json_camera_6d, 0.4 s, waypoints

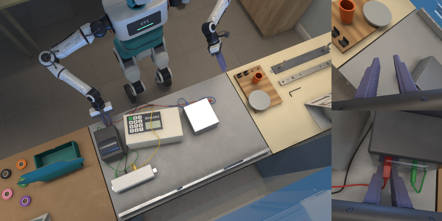R -347 98 1459, 19 70 68, -93 36 -12, 16. L 352 -259 1411, 45 75 49, -27 64 -72, 30. Base. Camera 1458, -1 -34 -94
{"right": {"position": [-0.347, 0.098, 1.459], "rotation": [0.328, 0.611, -0.720, -0.926, 0.360, -0.115], "gripper": 0.016}, "left": {"position": [0.352, -0.259, 1.411], "rotation": [0.850, -0.190, -0.492, -0.273, 0.639, -0.719], "gripper": 0.030}, "base": [0.000, 0.000, 0.000]}

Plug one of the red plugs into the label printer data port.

{"right": {"position": [-0.346, 0.099, 1.460], "rotation": [0.325, 0.600, -0.731, -0.926, 0.360, -0.116], "gripper": 0.009}, "left": {"position": [0.352, -0.258, 1.411], "rotation": [0.850, -0.190, -0.492, -0.273, 0.640, -0.719], "gripper": 0.030}, "base": [0.000, 0.000, 0.000]}
